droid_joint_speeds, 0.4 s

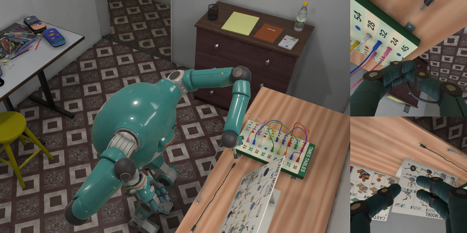R joints 14 89 70 118 111 -108 -81, 367 -397 1080, 46 21 -86, -49 87 -4, 22, tips 0 -20 145, 12 19 146, -12 19 146. L joints 142 42 -111 106 -71 100 -64, 441 163 881, -5 64 -77, -84 -45 -31, 0, tips 0 3 142, 12 1 145, -12 -13 146. Torso joints 358. Base. Camera 708 -937 2193, -33 61 -72, 88 48 0

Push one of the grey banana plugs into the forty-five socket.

[0.00, 0.00, 0.00, 0.00, 0.00, 0.00, 0.00, 0.82, 0.000, 0.000, 0.000, 0.000, 0.000, 0.000, 0.000, 0.000, 0.000, -0.12, 0.51, 0.04, 0.48, -0.44, -0.14, -1.68, 1.00, 0.000, 0.002, 0.001, 0.000, -0.002, 0.002, 0.000, 0.000, 0.000, 0.000, 0.000, 0.000, 0.000]
